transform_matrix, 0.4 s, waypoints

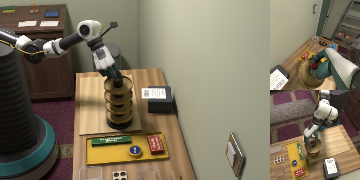R 602 -630 268, 43 -3 -90, -5 -100 0, 20, tips 15 29 125, 24 62 126, 6 66 125, -10 40 61, -21 40 55. Base. Camera 349 -1749 1095, 22 75 -62, 96 -28 0
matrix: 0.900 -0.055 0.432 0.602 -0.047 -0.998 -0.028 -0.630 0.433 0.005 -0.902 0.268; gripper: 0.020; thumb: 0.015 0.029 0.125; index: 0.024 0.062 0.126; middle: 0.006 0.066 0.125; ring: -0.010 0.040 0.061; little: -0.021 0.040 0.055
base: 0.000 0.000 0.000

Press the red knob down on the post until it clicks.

matrix: 0.901 -0.055 0.431 0.602 -0.048 -0.998 -0.027 -0.630 0.432 0.004 -0.902 0.271; gripper: 0.005; thumb: 0.015 0.041 0.122; index: 0.023 0.057 0.124; middle: 0.006 0.060 0.124; ring: -0.010 0.041 0.058; little: -0.021 0.040 0.053
